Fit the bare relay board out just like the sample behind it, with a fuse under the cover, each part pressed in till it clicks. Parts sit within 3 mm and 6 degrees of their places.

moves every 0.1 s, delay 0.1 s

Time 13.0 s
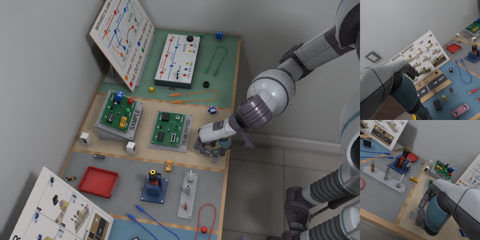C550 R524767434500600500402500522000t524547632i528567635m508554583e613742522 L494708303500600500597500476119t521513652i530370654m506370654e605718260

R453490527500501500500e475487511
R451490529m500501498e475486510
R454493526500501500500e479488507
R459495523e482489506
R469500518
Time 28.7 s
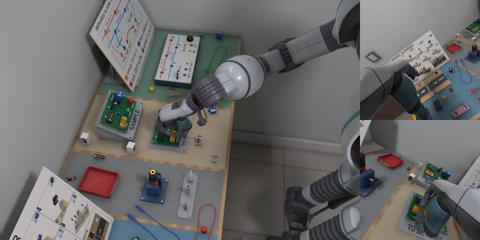C550 R492765452499600495403500526002t524541634i527572636m509555579e602737525 L494708303500600500597500476119t521513652i530370654m506370654e605718260

R500507500
R500509501
R500500500
R500500500
hold
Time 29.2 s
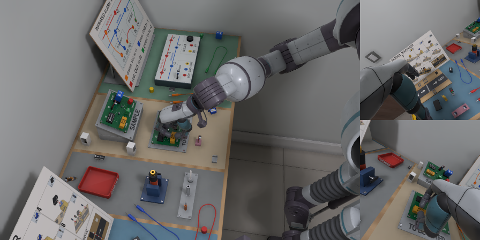C550 R492767452499600495403500526002t524541634i527572636m509555579e602737525 L494708303500600500597500476119t521513652i530370654m506370654e606718260

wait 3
R500502501
R500503501t503517491i503484490
R500504501t504520490i504481489
R500506501
R500508501
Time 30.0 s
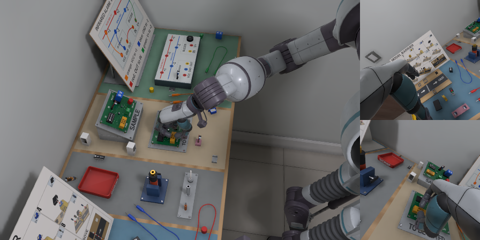C550 R492767452499600495403500526002t524541633i527572636m509555579e602737525 L494708303500600500597500476119t521513652i530370654m506370654e605718260

R500510501
hold
hold
hold
R500505501t501510496i502490495
R500502500t500501500i500499500
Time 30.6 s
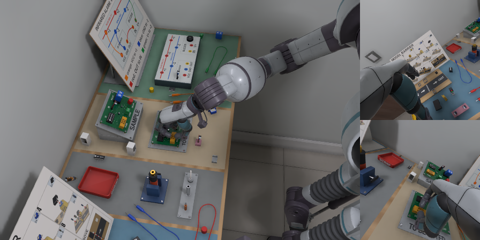C550 R492767452498600495403500526003t524541633i527572636m509555579e603738525 L495708303500600500597500476119t521513652i530370654m506370654e606718260

Rt500499500i500501500
hold
Rt500498500i500502500
Rt500498500
Rt500496500i499503500
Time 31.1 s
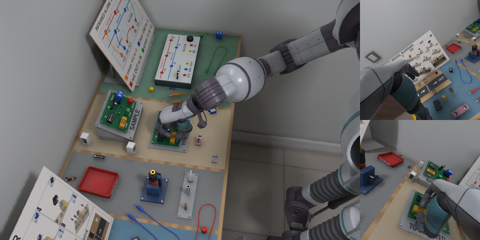C550 R493768452499600495403500526005t524539633i527573636m509555579e603738525 L494708303500600500597500476119t521513652i530370654m506370654e605718260

R500500500
Rt500499500i499503500m500499504
Rt500501500m500500507
R500500500t500503500m500501509
Rt500502500m500500508
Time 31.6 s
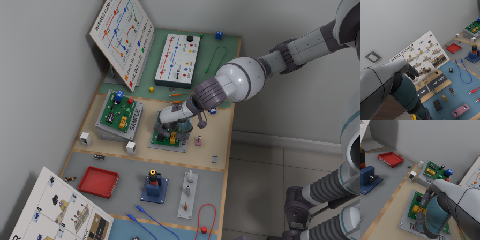C550 R492768452499600495403500526008t524537633i526577636m509555584e603738525 L494708303500600500597500476119t521513652i530370654m506370654e605718260

Rm500499506
Rm500499505
hold
R500498500
R500494500
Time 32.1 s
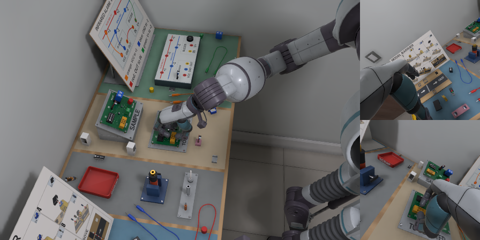C550 R492768452499600495403500526007t524539633i526577636m509554592e603738525 L494708303500600500597500476119t521513652i530370654m506370654e605718260

R491488498t500497500i500503499
R477482495t500493500i499507499
R459477492501501499500t500490502i499510500e457495484
R446476488502501499500t500490501i499510500e446492478
R438478486i499506500e441489473
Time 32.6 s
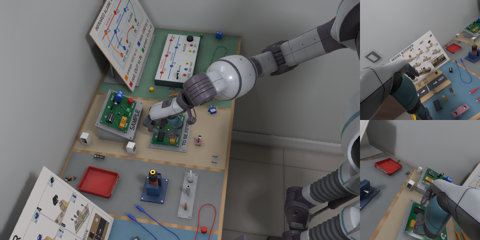C550 R482760450499600496404500527018t524531634i525585635m509554593e594737521 L495708303500600500597500476119t521513652i530370654m506370654e605718260

R435482486502501500500t500497499e443488470
R435489486e447487468
R434498486502501500500e451486466
R436509486502501500500e457486466
R440516487502501501500e463487467
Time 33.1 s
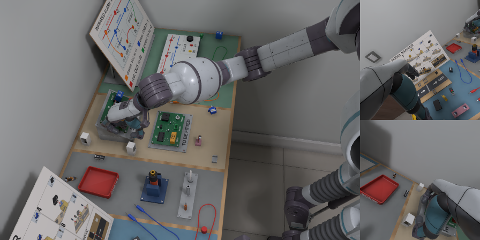C550 R449754443501600499404502528025t524527633i525590635m509554593e566730506 L494708303500600499597500476119t521513652i530370654m506370654e605718260

R451519490e473490472
R466519493501501502500e483494479
R481514497
R493508499
hold
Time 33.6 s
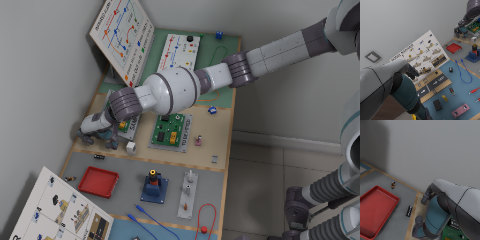C550 R430762439501600501404501529025t524527633i525590635m509554593e552725493 L494708303500600500597500476119t521513652i530370654m506370654e605718260

hold
hold
R500501500
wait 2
R500501499
R499503498
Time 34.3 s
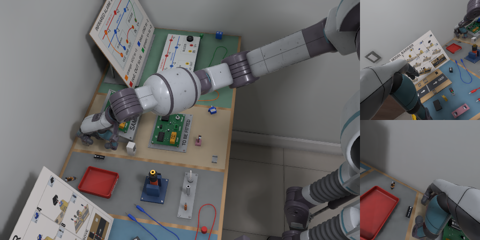C550 R430762439500600500404500529025t524527633i525590635m509554593e552725493 L494708303500600500597500476119t521513652i530370654m506370654e605718260

R499505497
R499506497
R499505497
R498505497
R498505496
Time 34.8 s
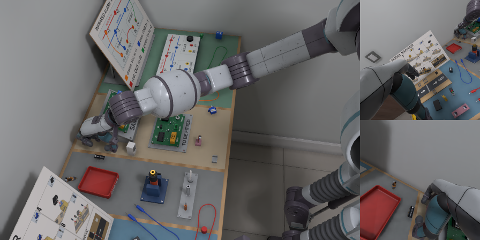C550 R430764438500600501404500529025t524527633i525590635m509554593e552726492 L494708303500600500597500476119t521513652i530370654m506370654e605718260

R499505496
R499505497
R499505498
R499506497
R499506497499499500500
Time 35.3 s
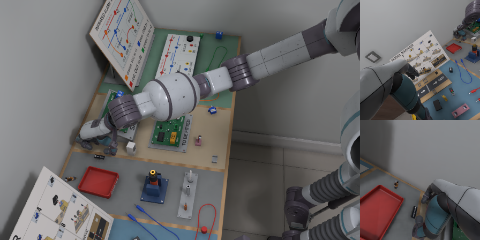C550 R429766436500600501404500529025t524527633i525590635m509554593e552726490 L494708303500600500597500476119t521513652i530370654m506370654e605718260

R499506497
R499505497
R499505496
R499505497
R499506499
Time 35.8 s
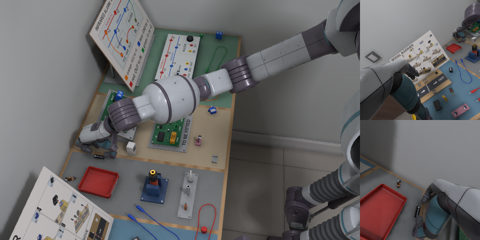C550 R428769434500600500404500528025t524527633i525590635m509554593e552727489 L494708303500600500597500476119t521513652i530370654m506370654e605718260

R500506500
R500506500
R500506500
R500506500
R500506500
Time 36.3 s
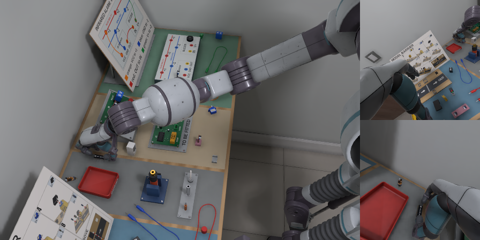C550 R428772434500600500404500528025t524527633i525590635m509554593e552728488 L494708303500600500597500476119t521513652i530370654m506370654e605718260

R500500500
hold
hold
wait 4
R500498499
R500497499t500502500i500499500
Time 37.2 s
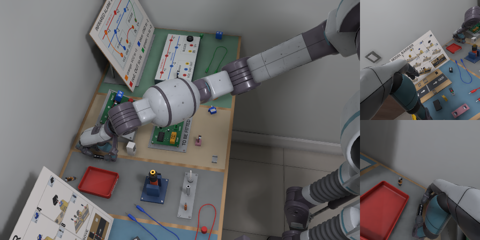C550 R428773434500600500404500528025t524527633i525589635m509554593e553728488 L494708303500600500597500476119t521513652i530370654m506370654e606718260

Rt500505500i500495500
R500499500
Rt500504500i500495500
Ri500495500
Ri500495500
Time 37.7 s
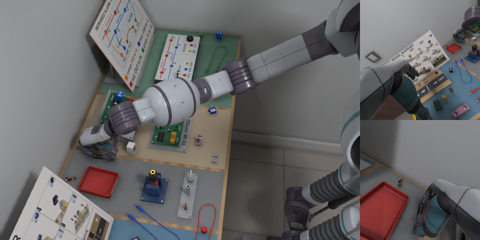C550 R428772434500600500404500528018t524531633i525585635m509554593e552728488 L494708303500600500597500476119t521513652i530370654m506370654e605718260

Ri500498500
Rt500501499i500498499m500500499
Rt501504498i501495498m500500496
Rt501507497i501493496
Rm500500496
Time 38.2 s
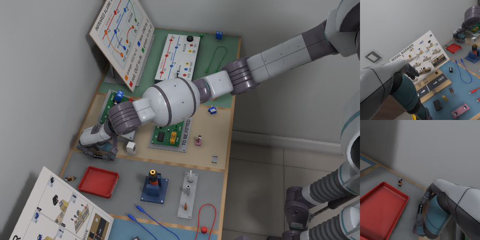C550 R428772434500600500404500528016t524532633i526582635m509554590e552728488 L494708303500600500597500476119t521513652i530370654m506370654e605718260

Rt500508497i501490496m500500496
Ri502490497m500500496
Rm500500496
Rm500500496
hold
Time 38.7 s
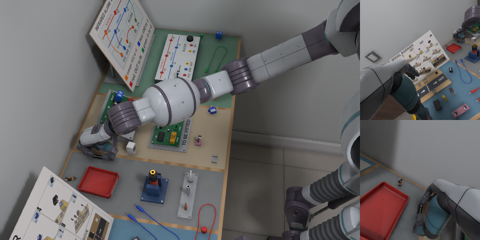C550 R428772434500600500404500528016t525532634i526582636m509554584e552728488 L494708303500600500597500476119t521513652i530370654m506370654e605718260

R500497500m500500496
R500492500
R506483502500495500500
R518476506500486500500m500501498
R529474512500477499500
